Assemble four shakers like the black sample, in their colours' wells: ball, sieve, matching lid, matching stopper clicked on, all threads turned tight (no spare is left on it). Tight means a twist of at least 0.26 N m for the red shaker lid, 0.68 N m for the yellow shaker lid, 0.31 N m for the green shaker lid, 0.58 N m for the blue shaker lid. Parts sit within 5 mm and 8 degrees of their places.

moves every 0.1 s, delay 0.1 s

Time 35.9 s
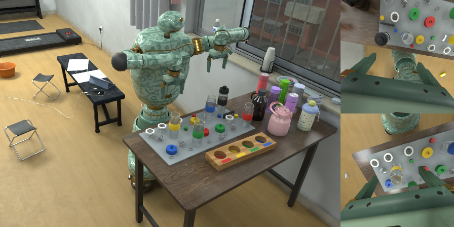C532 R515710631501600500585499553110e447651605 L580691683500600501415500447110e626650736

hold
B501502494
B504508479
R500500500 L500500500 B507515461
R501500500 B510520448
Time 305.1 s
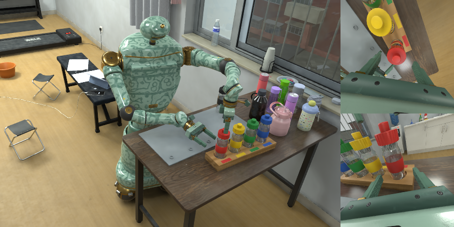C532 R568748576575520437435500424082e454726606 L581718568500600500486500401085e587665639

hold
hold
hold
hold
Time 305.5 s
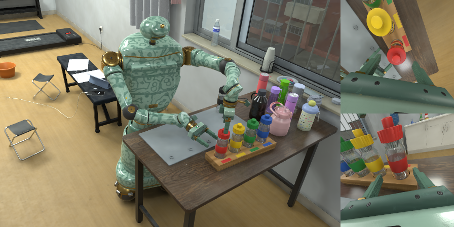C532 R570749577575521437435500424082e458725608 L581718568500600500486500401085e587666639

R507499491 L499507502
R515498481 L499515503
R521498477 L500521502500499500500
R522499478 L500521501
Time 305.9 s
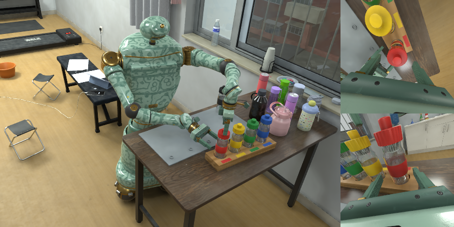C532 R575748571575520437435500424082e461723608 L581722568500600500486500401085e588667640

R520499482 L499517501
R516499485 L500513501
R510500492 L500507501
hold
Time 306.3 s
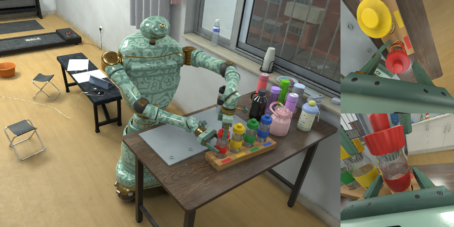C532 R582748564575520437435500424082e472717612 L581729568500600500487500401085e588671640

hold
L499499500
hold
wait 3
R499498501
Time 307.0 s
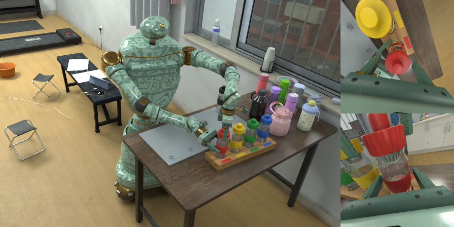C532 R583748564575521437435500424082e474716613 L581729568500600500487500401085e588671640

hold
hold
hold
R500500500500500501460
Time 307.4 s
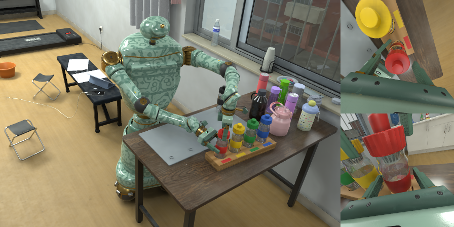C532 R583748564575521437435500424082e473716613 L581729568500600500487500401085e588671640

R500500500500500501460
R500499501500500500460
R500499501500500500490
R500499501500500500490
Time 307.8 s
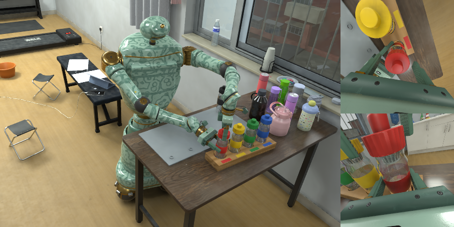C532 R583748564575521437435500424061e474716613 L581729568500600500487500401085e588671640

R499499500500500500490
hold
hold
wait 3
L500499501500500500460
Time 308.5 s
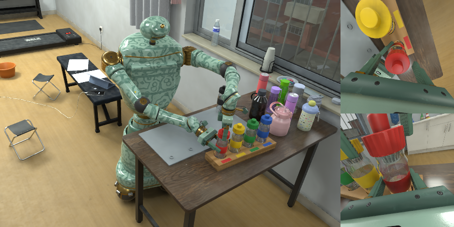C532 R583748564575521437435500424061e473716612 L581729568500600500487500401085e588671640

L500499501500500500460
L500499501500500500460
L500500500500500500490
L500500500500500500490
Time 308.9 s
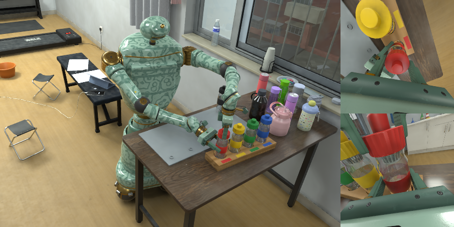C532 R583748564575521437435500424061e473716612 L581729568500600500487500401059e588671640

L500501501500500500490
hold
hold
hold
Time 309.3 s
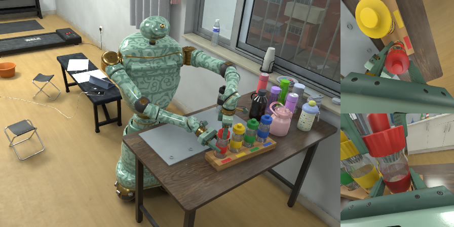C532 R583748564574521437435500424061e473716613 L581729568500600500487500401059e588671640

hold
L500502501500513500500
L499502501500535499500
L500501501500551499500
L500501501500557500500
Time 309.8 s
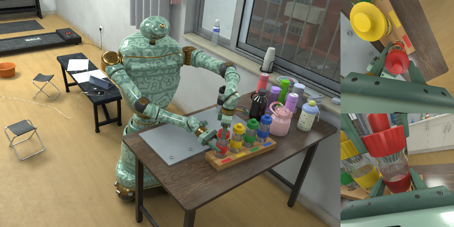C532 R583748564574521437435500424061e473716613 L580729568500600500466500406059e589672640

R500499500500500500500 L500501501500558500500
L500501501500559499500
L500501501500558499500
L500501501500559500500
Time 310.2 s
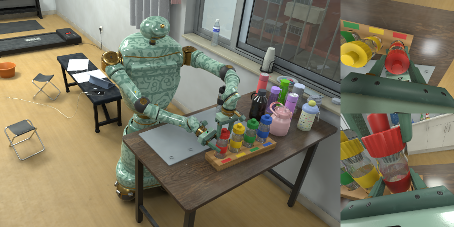C532 R583748564574521437435500424061e473716613 L580729568500600500408500461059e589677640

L500501501500559500500
L500501501500559499500
L500501501500558499500
L500501501500558499500
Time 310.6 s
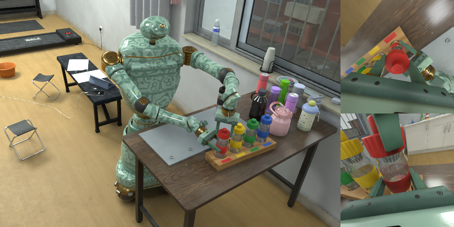C532 R583748564574521437435499424061e474716613 L580729568500600500414500551059e588682640

L500501501500559500500
L500501501500558500500
L500501501500558500500
L500501501500558500500
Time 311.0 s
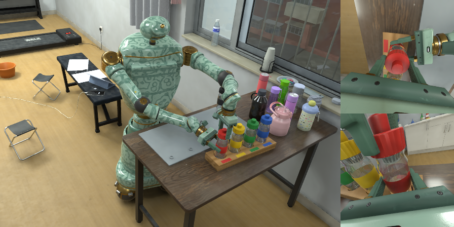C532 R583748564574521437435499424061e474716613 L580729568500600500470500595059e587684639

L500501501500558500500
L500501501500559500500
L500501501500558500500
L500501501500558500500
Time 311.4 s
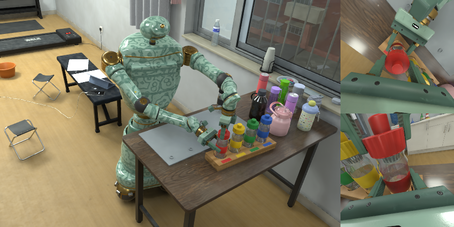C532 R583748564574521437435500424061e474716613 L580729568500600500550500586059e586688639

L500501501500559500500
L500501501500559500500
L500501501500545500500
R500499501 L500501501500523501500
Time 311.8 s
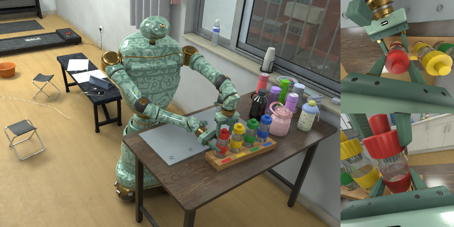C532 R583748564574521437435500424061e474716613 L581729568501600500598500521059e584691638

L500501501500507501500
hold
hold
L499501501500500501514
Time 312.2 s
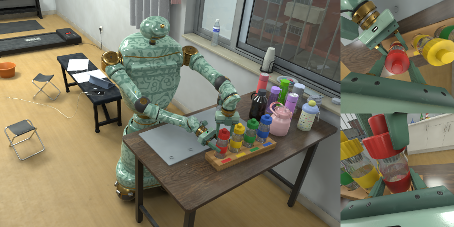C532 R583748564574521436435500424061e474716613 L581729568500600500600500500059e584692638

hold
hold
L500499501500500500500
L500499501500488500500
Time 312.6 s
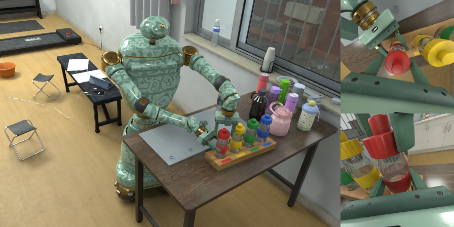C532 R583748564574521437435500424061e474716613 L581730568500600500600500500073e584692638

L500499500500465500500
L500499500500449500500
L500499501500443500500
L499499501500442500500
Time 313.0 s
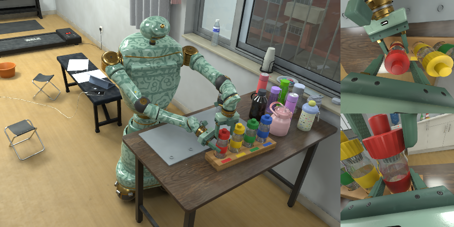C532 R583748564574521437435500424061e474716613 L581730568500600500591500541073e585691638

L499500501500442500500
L500499500500443500500
L500499500500442500500
L499499501500442500500
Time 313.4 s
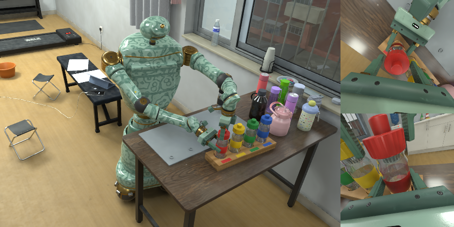C532 R583748564574521437435500424061e474716613 L581730568500600500531500595073e586688639

L499500501500442501500
L500500501500443501500
L501499500500442500500
L500499500500442500500
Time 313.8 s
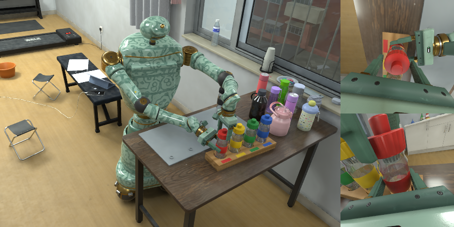C532 R583748564574521437435500424061e474716613 L580730568500600500451500587073e588684640

L499500500500442501500
L499500501500443501500
L500499501500443500500
L499499501500442500500
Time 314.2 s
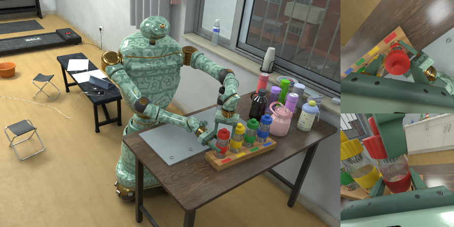C532 R583748564574521437435500424061e474716613 L581731568500600500403500523073e588681640

L499500501500443501500
L500499500500443501500
L500499500500442500500
L500499500500443500500
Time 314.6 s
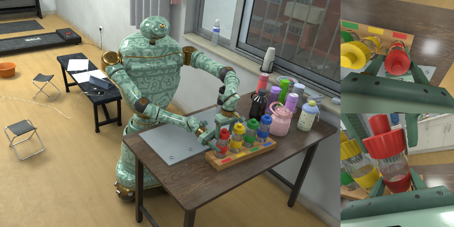C532 R583748564574521437435500424061e474716613 L581731568500600500418500443073e589678640

L499500501500442501500
L500500501500454501500
L500500501500477500500
hold
